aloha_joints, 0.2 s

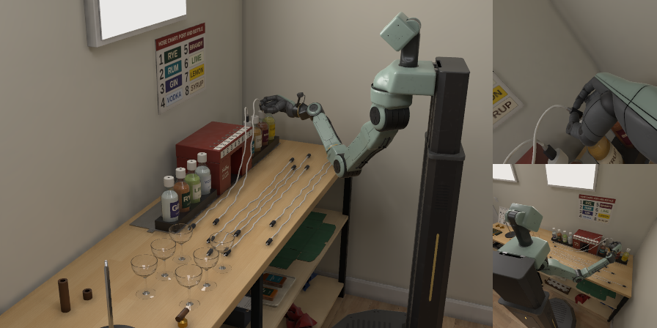R joints 59 38 82 58 -51 28, 643 -548 245, 93 31 -19, 34 -92 17, 2, tips 23 41 129, 25 70 131, 8 54 76, -14 52 67. Torso joints 516. Base. Camera 155 2368 1125, 17 -91 -37, -98 -19 0
[1.031, 0.655, 1.435, 1.008, -0.884, 0.491, 0.02, 0.023, 0.041, 0.129, 0.025, 0.070, 0.131, 0.008, 0.054, 0.076, -0.014, 0.052, 0.067, 0.516, 0.000, 0.000, 0.000]

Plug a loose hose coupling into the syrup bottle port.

[0.994, 0.630, 1.416, 1.042, -0.755, 0.582, 0.00, 0.023, 0.046, 0.127, 0.026, 0.064, 0.128, 0.008, 0.054, 0.075, -0.014, 0.052, 0.067, 0.516, 0.000, 0.000, 0.000]
